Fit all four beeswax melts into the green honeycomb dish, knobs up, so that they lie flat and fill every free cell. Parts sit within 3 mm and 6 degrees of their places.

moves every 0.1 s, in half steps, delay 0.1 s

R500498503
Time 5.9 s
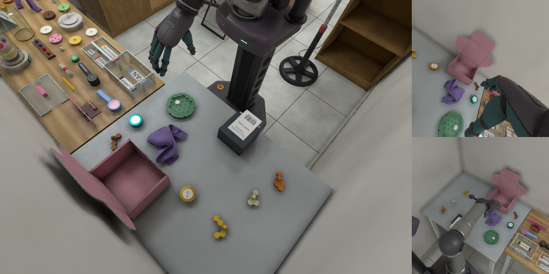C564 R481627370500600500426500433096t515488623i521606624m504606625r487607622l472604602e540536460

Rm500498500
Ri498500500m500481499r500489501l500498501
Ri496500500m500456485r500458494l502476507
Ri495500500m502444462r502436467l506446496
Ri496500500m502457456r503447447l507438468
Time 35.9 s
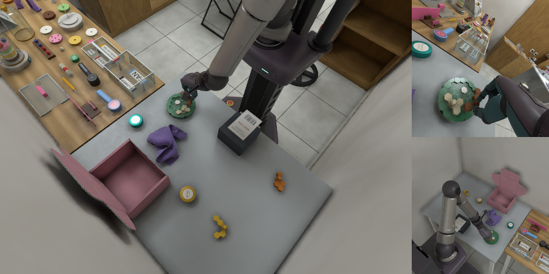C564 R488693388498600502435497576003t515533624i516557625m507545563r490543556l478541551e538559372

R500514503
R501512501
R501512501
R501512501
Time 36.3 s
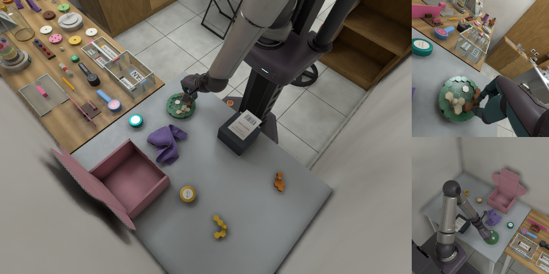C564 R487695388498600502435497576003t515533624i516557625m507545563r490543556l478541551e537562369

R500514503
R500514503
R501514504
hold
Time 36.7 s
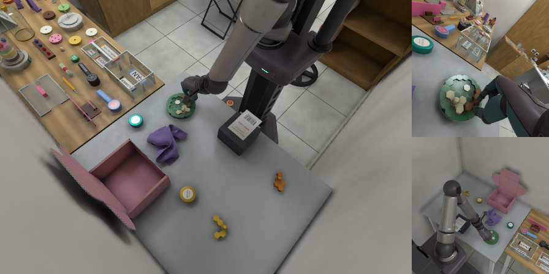C564 R488698388498600502435497576003t515533624i516557625m507545563r490543556l478541551e537564367

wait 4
R500500503
hold
hold
R500502503t500507498i501494498
Rt500501500i500500501
Rt500498500i500502500
Rt500496500i499504500
R500502503
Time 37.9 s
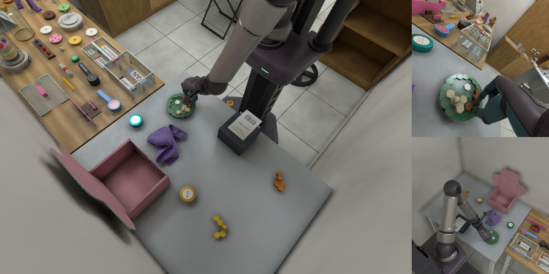C564 R488699388498600502435497576005t515531624i516558625m507545563r490543556l478541551e537564366

Ri499504500
Rt501500500
Rt500501500i499504500
R500490503
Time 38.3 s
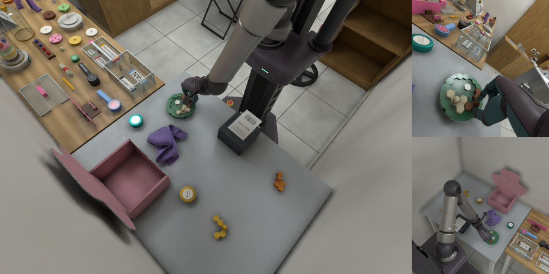C564 R488699388498600502435497576009t515529624i516560625m507545563r490543556l478541551e537564366

R500468503
R500452500i500503501m500500502r500499502l500499501
R502448496499498499500m500500504r500497503l501497503
R507456478499494499500m500499504r500499505l501498505
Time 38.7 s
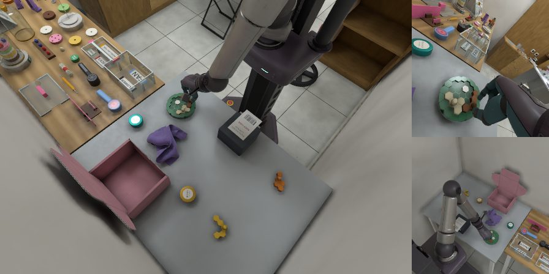C564 R488693388498600502434497575010t515529624i515565625m507545564r490542557l478540552e538559372

R512468450499488499500m500499507r500499504e524476521
R521478418500482500500m500500505r499501505
R526484394500476500500r500499505l500501503
R530488380500472500500m499500502l500500503
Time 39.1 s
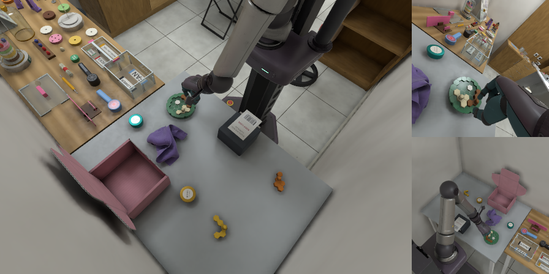C564 R490688376498600502428497569010t515529624i515565626m507544571r490541563l479539556e542555375

R532492373499470499500m499500502r500499503l500500502
R532496370499468499500l500500502
R532498370499468499500m500500502e522518473
R532500370499468499500
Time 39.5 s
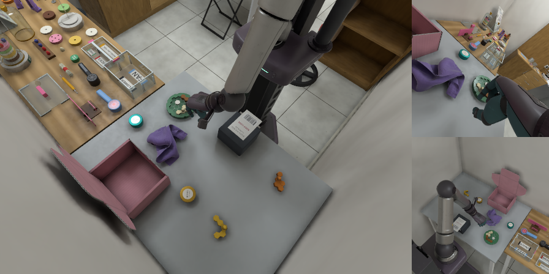C564 R496687354499600501417498555010t515529624i516565626m506544573r490540566l478539559e545557372

R535502370499466499500
R536502372497464500500m500500501
R536500372497462500500
R538498373499462501500e518528469
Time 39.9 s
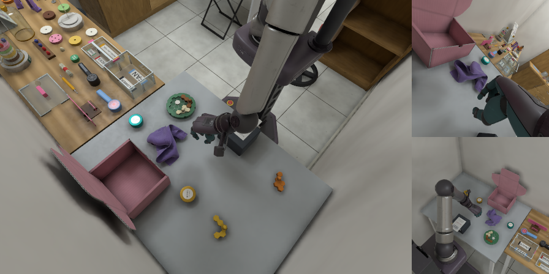C564 R502688332499600501407499537010t515529624i516565626m506544574r490540566l478540559e547561367

R539494372500464500500e515530468
R536492372500464500500e512532468
R536492372499466499500e506534468
R533494372499466499500e505538466
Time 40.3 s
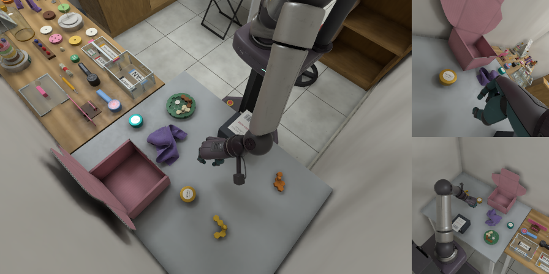C564 R508687309499600501401499516010t515529624i516565626m506544574r490540566l478540559e549566361

R535494373499466499500
R533494372499468499500
R536496372497468500500
R533498375497470500500
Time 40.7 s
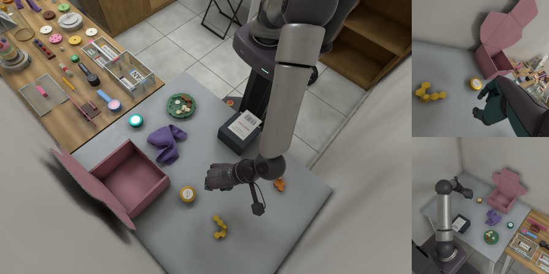C564 R514686287500600501400500497010t515529624i516565626m506544574r490540566l478540559e549574355

R533502377497470500500e504566459
R528506395499474499500
R521510421499480499500
R511514453499488499500
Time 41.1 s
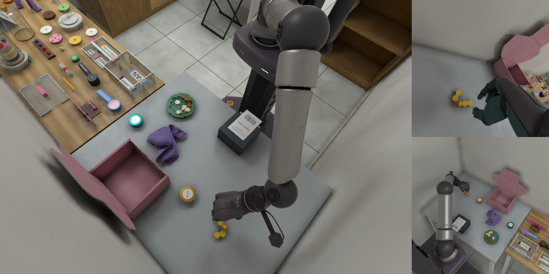C564 R519687268500600501402500481010t515529624i516565626m506544574r490540566l478540559e549585349

R506516479
R500514494
R500510500
R500506503
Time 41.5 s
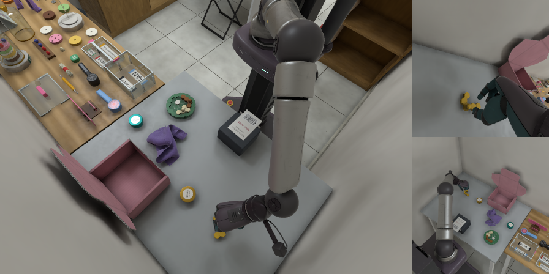C564 R520690265500600500402500479010t515529624i516565626m506544574r490540566l478540559e549588347

R500504503
hold
hold
hold
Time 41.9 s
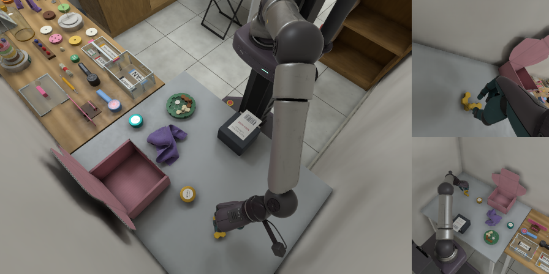C564 R520691265500600500402500479010t515529624i516565626m506544574r490540566l478540559e549589347

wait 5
R501512501
R501526501500498500500
R501540501
R500542500
R500536500499500501500
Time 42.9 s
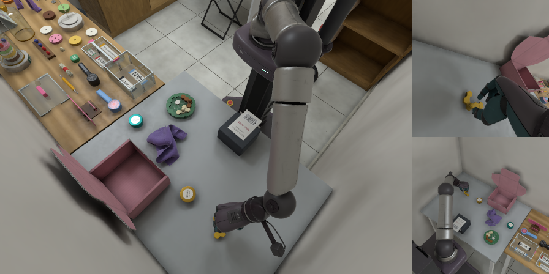C564 R520696265500600500402500478010t515529624i516565626m506544574r490540566l478540559e549593346

R501528501
R500518503
R500512503
hold
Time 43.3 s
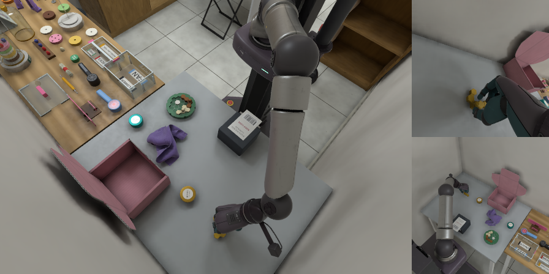C564 R520700264500600500402500478010t515529624i516565626m506544574r490540566l478540559e549595345

hold
hold
Rt500504500i500494500
hold
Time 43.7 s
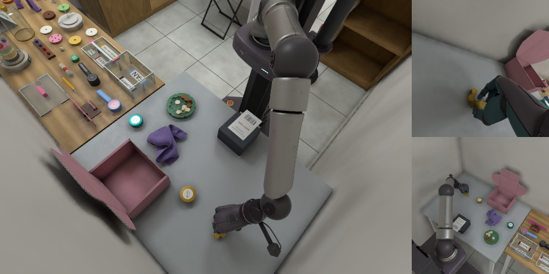C564 R520701264500600500402500478009t515530624i516564626m506544574r490540566l478540559e549596344

Rt500504500i500494500
Rt500504500i501493500
Rt500501500i500496499
Rt500506498i501491497m500500499r500500498l501500499
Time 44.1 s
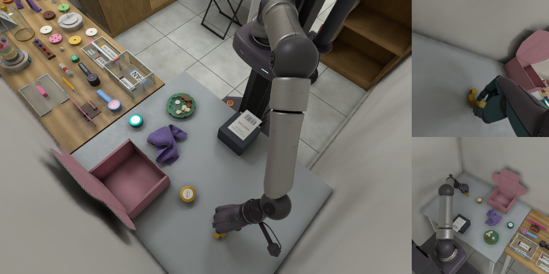C564 R520701264500600500402500478004t515532625i516559627m506544574r490540566l478540559e549596344

Rt501513496i502488495m500500497r500500497l501500497
Rt501515495i502487495
R500496503t502516495i503486495m500500497r500500497
R500490503m500500497r500500497l501500498
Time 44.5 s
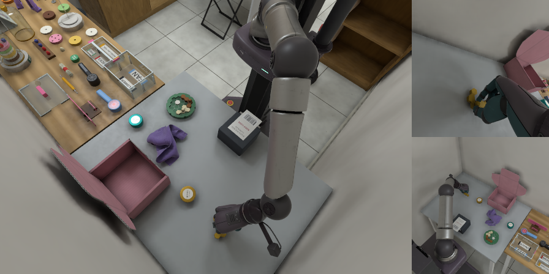C564 R520701264500600500402500478002t515533624i516557625m506544571r490540563l479540557e549596344

R500480503i502486495m500500497l501500498
R500468503m500500497r500500497l500500498e507484505
R500460503m500500497l500500498
R501454501
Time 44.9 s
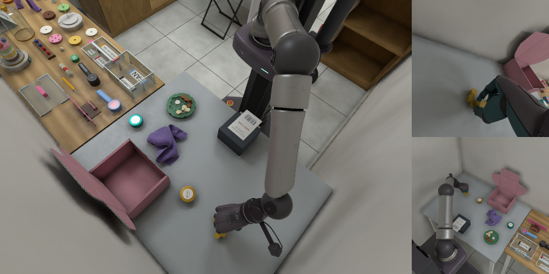C564 R519697264500600500402500478002t515534624i516558626m506544568r490540560l479540554e550593345

R503454503m500500497r500501497l500501498
R501466504
R500480503
Rm500500497r500501499l500501498
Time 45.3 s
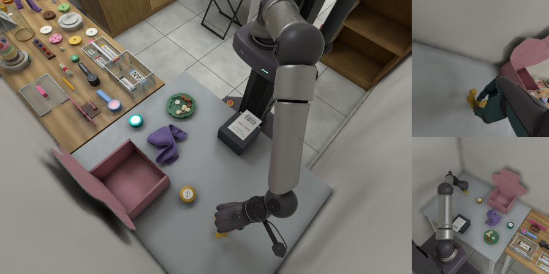C564 R520691265500600500402500478002t515534624i516558626m506544565r490541557l478541552e550589347

hold
hold
R502486506500492500500m500501499r500501499
R506474510500484500500
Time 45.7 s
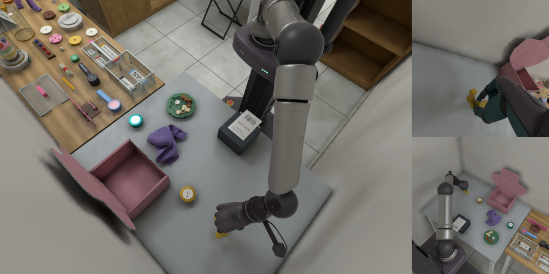C564 R520691264500600500403500478002t515534624i516558626m506545563r490542557l478541551e549589347

R514448528500472500500
R520428549500464500500
R524416575500458500500
R524416596500456500500e506378591
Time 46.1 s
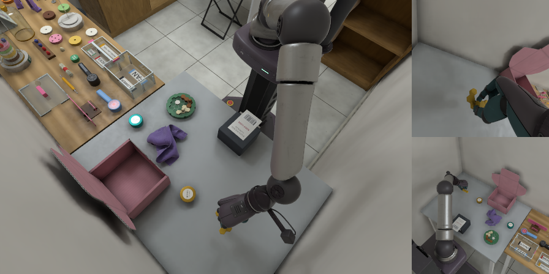C564 R522681271500600500409500460003t515534624i516558626m506545562r490542556l478542551e549574355

R517426613500454500500
R508434621500456500500
R498446627500456500500
R492454630500454500500
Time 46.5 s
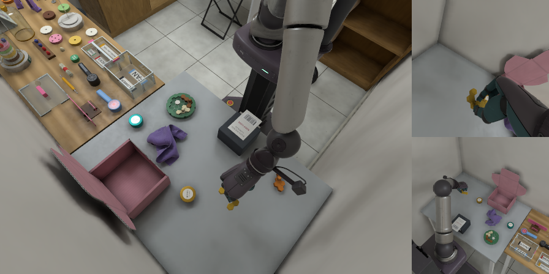C564 R524669290499600499422499437003t515534624i516558626m506545562r490542556l478542551e549555373

R486464632500454500500
R483470629500454500500
R480478614501460501500e508456584
R480486595500466500500
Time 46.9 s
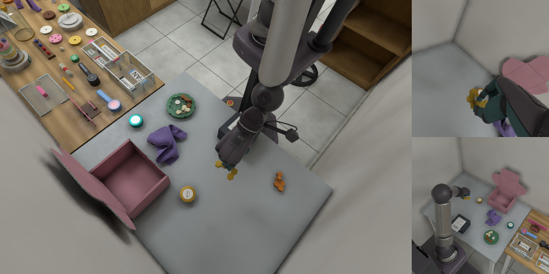C564 R521663311499600499442498419003t515534624i516558626m506545562r490542556l478542551e549544391

R482490580500472500500
R484496570501476499500e491484548
R485498561501480499500e464488550
R485500553500482500500e446492553
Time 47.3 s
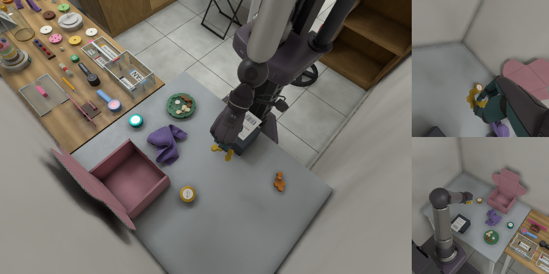C564 R519662323499600499455499411003t515534624i516558626m506545562r490542556l478542551e548541400

R486498547500482500500e440496553
R486498544500482500500e441498554
R486496544500482500500e447500555
R483498550500482500500e444502560
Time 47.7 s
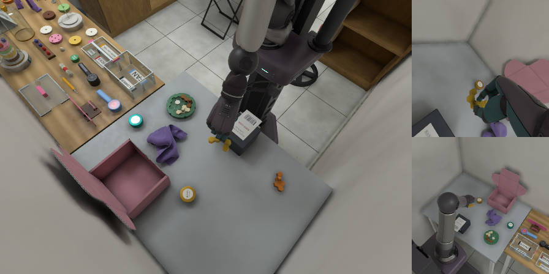C564 R516662330500600499464499407003t515534624i516558626m506545562r490542556l478542551e539541409

R480500553500480500500e443506566
R477500558500478500500
R475500559499476499500e449512575
R470502569497472500500e445516586
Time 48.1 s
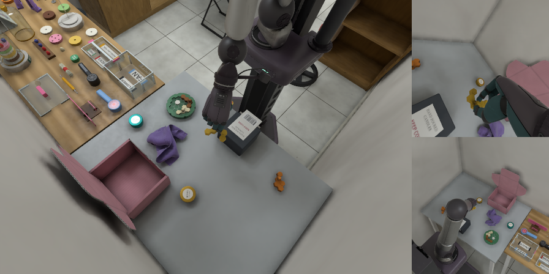C564 R513662339500600499476499403003t515534624i516558626m506545562r490542556l478542551e530541420

R462506584499466499500e443524598
R452510596500460500500e448528602
R447514603500456500500t503515495r499501500e456530595
R444520603500454500500e461530583
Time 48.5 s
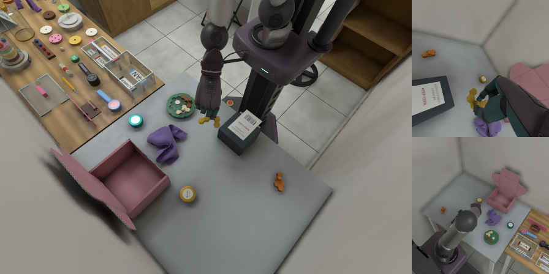C564 R506664354500600499498499400003t515534624i516558626m506545562r490542556l478542551e521546437

R443522598499454499500e462532568
R439528594500454500500e460536557
R438530590500454500500e456540547
R434534585500454500500e451544538
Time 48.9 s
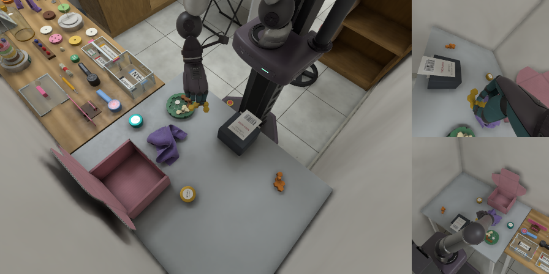C564 R495668370500600498525498403002t516534624i516558626m506545562r490543556l478542551e514552448

R433538581500452500500
R430544578500452500500
R429548571500454500500
R428554564500454500500
